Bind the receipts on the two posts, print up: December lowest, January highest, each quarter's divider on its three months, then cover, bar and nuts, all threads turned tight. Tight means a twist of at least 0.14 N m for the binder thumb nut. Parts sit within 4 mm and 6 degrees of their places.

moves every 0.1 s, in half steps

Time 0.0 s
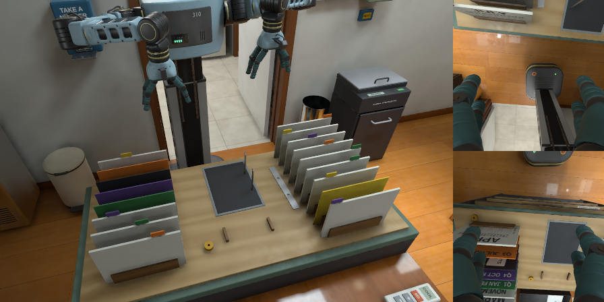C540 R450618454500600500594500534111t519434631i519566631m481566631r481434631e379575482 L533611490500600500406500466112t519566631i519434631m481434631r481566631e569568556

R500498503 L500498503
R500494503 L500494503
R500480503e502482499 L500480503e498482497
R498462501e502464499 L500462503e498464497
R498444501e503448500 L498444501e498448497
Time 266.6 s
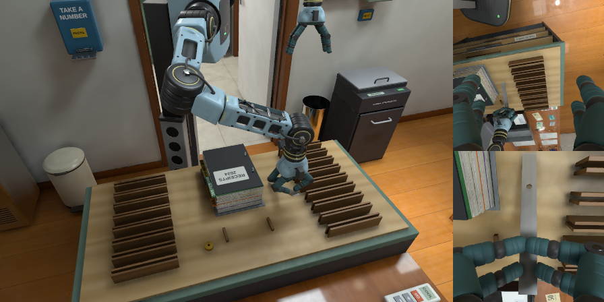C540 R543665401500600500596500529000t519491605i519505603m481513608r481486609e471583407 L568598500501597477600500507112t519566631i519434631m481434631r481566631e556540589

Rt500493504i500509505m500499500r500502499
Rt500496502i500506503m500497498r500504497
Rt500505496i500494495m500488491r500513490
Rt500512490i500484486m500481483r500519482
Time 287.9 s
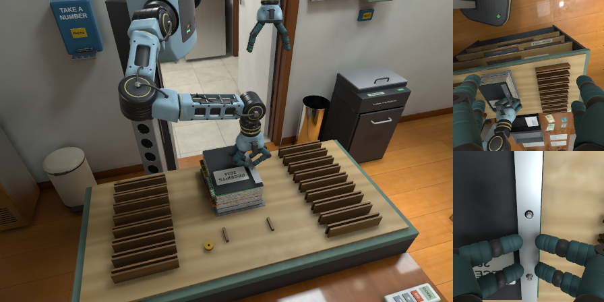C540 R515665429500600500597500526011t519487608i519514608m481514609r481487608e441594416 L534598507501597477600500507112t519566631i519434631m481434631r481566631e523540596

hold
R498504501
hold
hold
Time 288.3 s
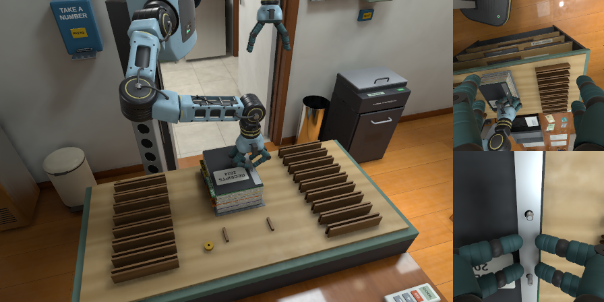C540 R515666429500600500597500526011t519487608i519514608m481514609r481487608e441595416 L534598507501597477600500507112t519566631i519434631m481434631r481566631e523540596

R498498504
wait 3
Rt500508495i500487491m500487490r500512492
Rt500499500i500500499m500499500r500500501
Rt500498500i500502500m500502500r500498500
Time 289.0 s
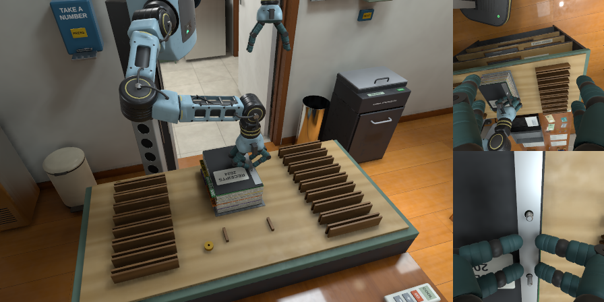C540 R515666429500600500597500526011t519487609i519514608m481514609r481487608e441595416 L534598507501597477600500507112t519566631i519434631m481434631r481566631e523540596

Rt500495500i500505500m500505500r500495500
Rt500489501i500510501m500511501r500489500
Rm500509501r500490501
hold
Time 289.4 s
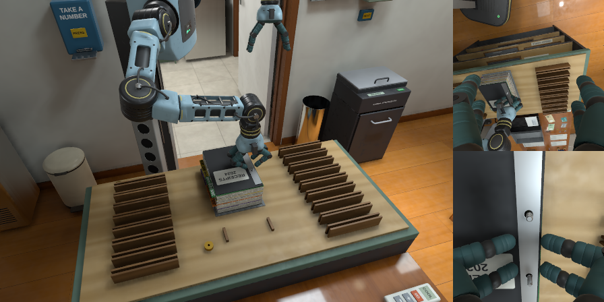C540 R515666429500600500597500526027t519478609i519522609m481522609r481479609e441595416 L534598507501597477600500507112t519566631i519434631m481434631r481566631e523540596

hold
hold
hold
R496488501
R494468499498500501500
